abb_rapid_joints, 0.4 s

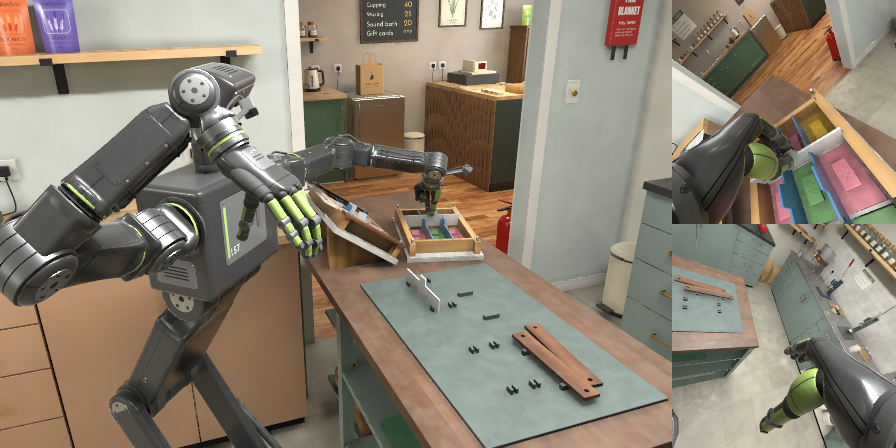R joints 140 69 -88 115 -79 101 -133, 360 -297 396, 0 0 -100, 100 0 0, 96, tips 15 -12 123, 21 106 124, 4 106 125, -13 107 122, -28 104 102. L joints 90 85 -98 71 53 -91 105, 334 735 83, -1 6 -100, 44 -90 -6, 0, tips 15 -40 124, 24 -54 126, 6 -54 125, -10 -42 56, -22 -42 51. Torso joints 456. Base. Camera 724 -896 687, -39 85 -36, 91 40 -3
T_ROB_R: MoveAbsJ [140.4,69.2,-87.8,114.5,-79.1,101.2,-133.3], vmax, fine, tool0;
T_ROB_R: g_MoveTo 96.0;
T_ROB_R: Set_thumb [15.0,-12.1,123.1];
T_ROB_R: Set_index [21.1,105.7,124.2];
T_ROB_R: Set_middle [4.0,106.3,125.3];
T_ROB_R: Set_ring [-12.5,106.7,121.6];
T_ROB_R: Set_little [-28.1,104.4,102.2];
T_ROB_L: MoveAbsJ [89.9,84.6,-98.0,70.8,53.3,-91.2,105.1], vmax, fine, tool0;
T_ROB_L: g_MoveTo 0.0;
T_ROB_L: Set_thumb [15.0,-40.2,124.4];
T_ROB_L: Set_index [24.0,-53.6,125.8];
T_ROB_L: Set_middle [6.2,-54.0,125.1];
T_ROB_L: Set_ring [-10.4,-42.2,56.3];
T_ROB_L: Set_little [-21.9,-41.6,51.3];
Set_torso [455.7];
Set_base [0.0,0.0,0.0];

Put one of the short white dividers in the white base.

T_ROB_R: Set_thumb [14.9,-12.0,123.1];
T_ROB_L: MoveAbsJ [88.5,84.2,-98.6,70.9,53.2,-89.9,106.6], vmax, fine, tool0;
T_ROB_L: Set_thumb [17.3,-60.6,116.2];
T_ROB_L: Set_index [21.8,-43.6,121.8];
T_ROB_L: Set_middle [5.6,-45.2,121.0];
T_ROB_L: Set_ring [-10.6,-42.4,56.0];
T_ROB_L: Set_little [-21.2,-40.7,51.9];
